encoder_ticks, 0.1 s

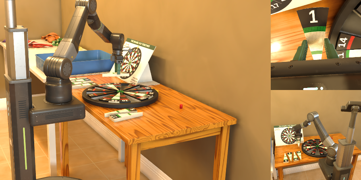R joints -38 49 71 0 59 46, 563 302 92, 0 0 -100, -15 -99 0, 40. Torso joints 446. Base. Camera -535 -2010 700, 45 85 -28, 88 -47 2
1621,2610,2860,2048,2720,2574,40,446,0,0,2048

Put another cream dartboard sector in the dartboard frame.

1674,2583,2912,2049,2695,2544,30,446,0,0,2048
